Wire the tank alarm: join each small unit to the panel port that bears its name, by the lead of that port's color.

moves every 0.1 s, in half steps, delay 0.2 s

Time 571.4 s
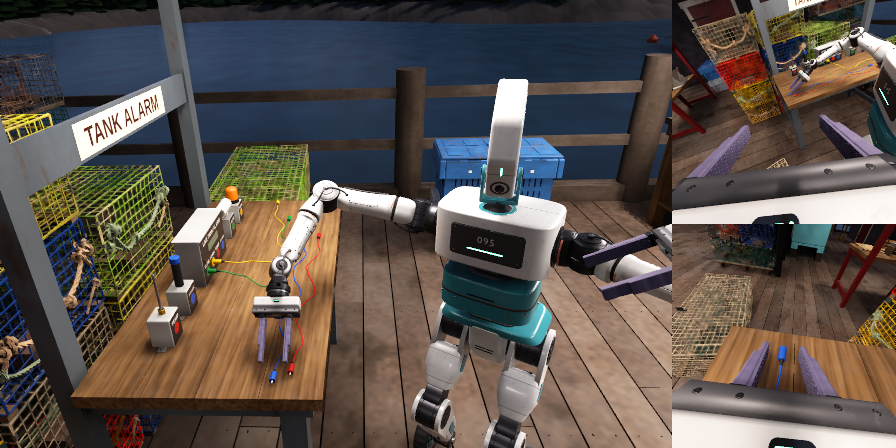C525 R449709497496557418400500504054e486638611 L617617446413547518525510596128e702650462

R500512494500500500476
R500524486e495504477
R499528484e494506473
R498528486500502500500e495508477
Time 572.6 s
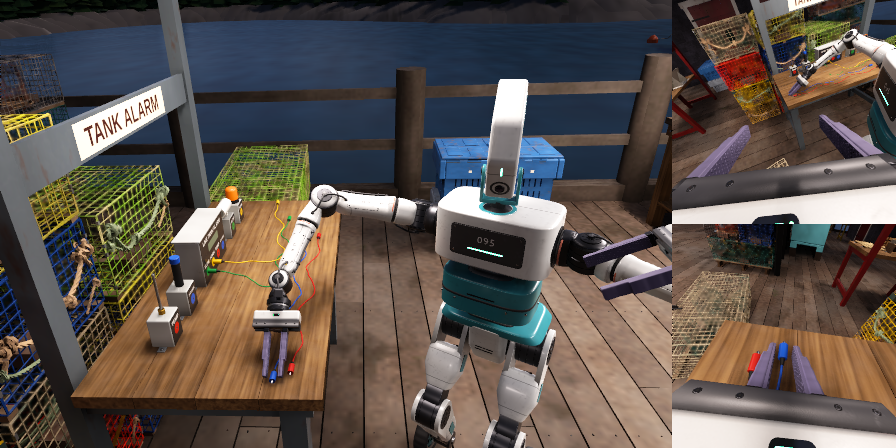C525 R449718492496557418400500505030e484639602 L617617446413547518525510596128e702650462

hold
hold
hold
R500500500
R498482504
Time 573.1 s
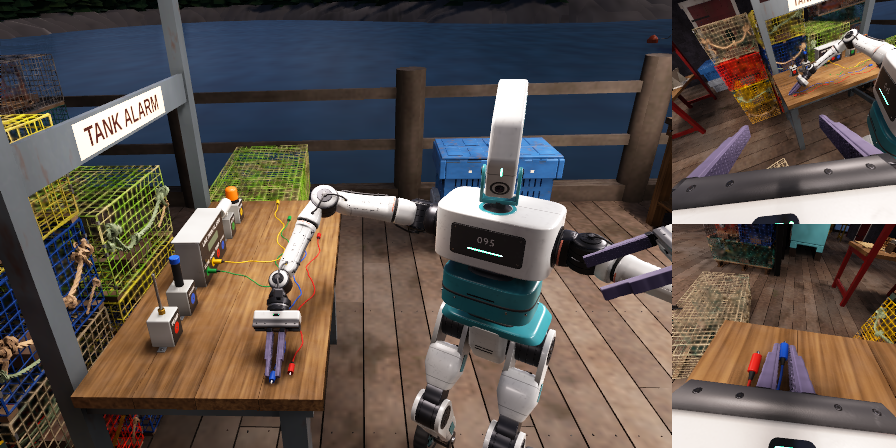C525 R449718492496557418400500505016e484639602 L617617446413547518525510596128e702650462

R494458511500502500500
R482442531500512500500
R471440551500522500500
R464450564500530500500
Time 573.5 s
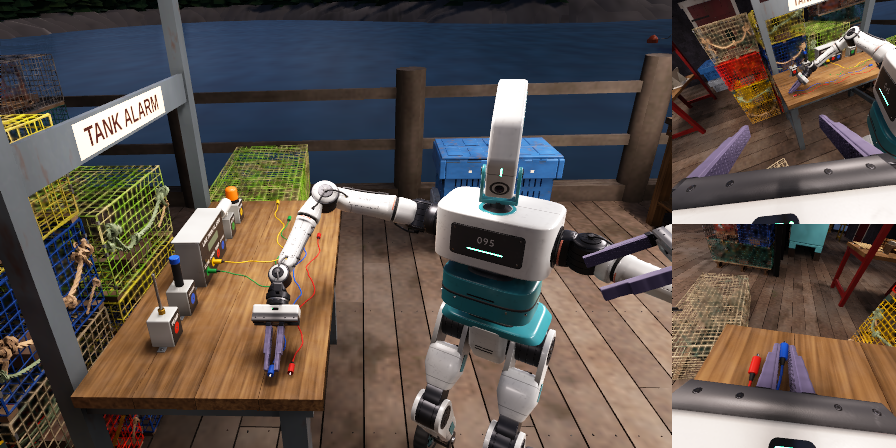C525 R448712494494557418400500507015e485636604 L617617446414547518525510596128e702650462

R459464568500534500500
R457474568500536500500
R457480568501538499500
R458486566501538499500
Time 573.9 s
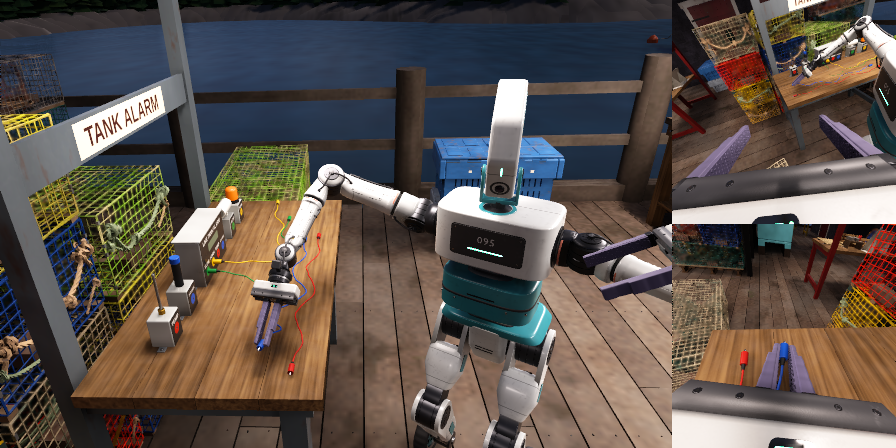C525 R441703507478557421404500527015e490626615 L617617446413547518525510596128e702650462

R461490564501538501500
R461492564501538501500
R461494564500536500500
R462498562500536500500
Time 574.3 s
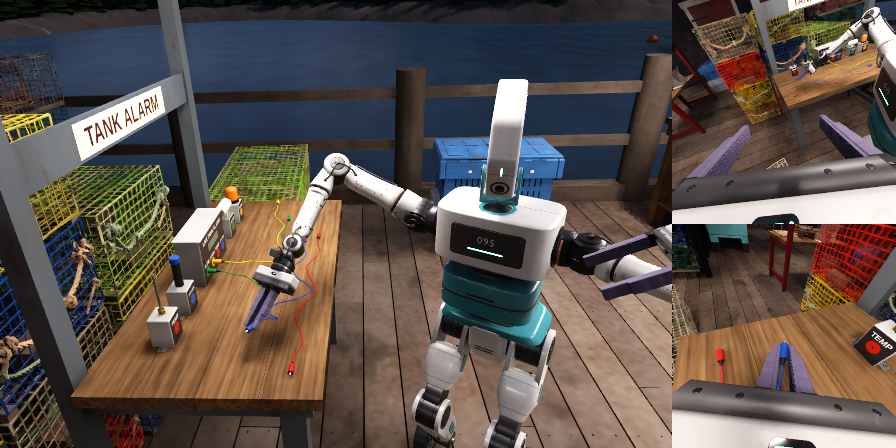C525 R430699523454557432417500556015e495619621 L617617446413547518525510596128e702650462

R461500561501538499500e509482497
R461500561501538499500e507484496
R462502562501536501500e503486489
R461504564501538501500e500488486
